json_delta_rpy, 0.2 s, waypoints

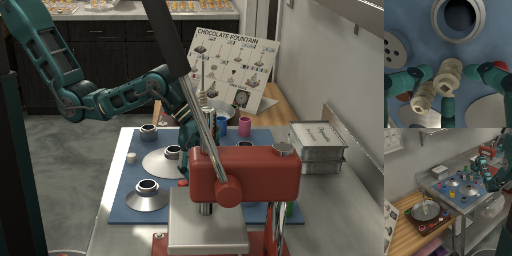R 622 -28 935, 17 17 -97, -95 29 -12, 44, tips 0 -30 152, 26 15 153, -26 15 153. Base. Camera 916 -831 1458, -35 83 -43, 92 39 0

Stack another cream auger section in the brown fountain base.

{"arm": {"position": {"x": 0.1, "y": 0.0, "z": -7.1}, "rotation": {"roll": 0.0, "pitch": -0.1, "yaw": -0.2}, "thumb": {"thumb_x": 0.0, "thumb_y": -0.1, "thumb_z": 0.0}, "index": {"index_x": -0.2, "index_y": 0.6, "index_z": 0.1}, "middle": {"middle_x": 0.2, "middle_y": 0.6, "middle_z": -0.1}}}
